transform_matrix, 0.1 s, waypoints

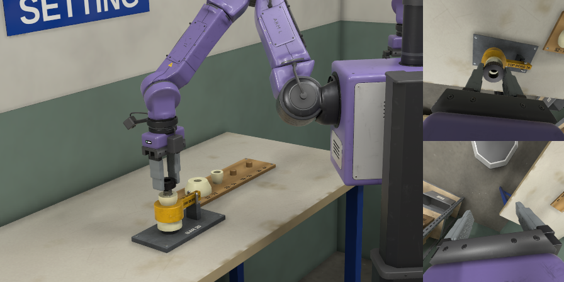R 351 -77 283, 0 0 -100, 0 100 0, 94. L 83 553 138, 0 0 -100, 76 -64 0, 43. Base. Camera -1397 468 697, 95 -1 -30, -3 -100 -4
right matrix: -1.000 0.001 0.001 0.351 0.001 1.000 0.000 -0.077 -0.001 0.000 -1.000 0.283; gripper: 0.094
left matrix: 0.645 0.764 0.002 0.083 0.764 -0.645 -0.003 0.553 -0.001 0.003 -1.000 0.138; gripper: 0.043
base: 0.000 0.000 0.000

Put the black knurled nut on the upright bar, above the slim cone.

right matrix: -1.000 0.001 0.001 0.350 0.001 1.000 0.000 -0.077 -0.001 0.000 -1.000 0.284
left matrix: 0.649 0.761 0.002 0.083 0.761 -0.649 -0.003 0.552 -0.001 0.003 -1.000 0.125; gripper: 0.033
base: 0.000 0.000 0.001
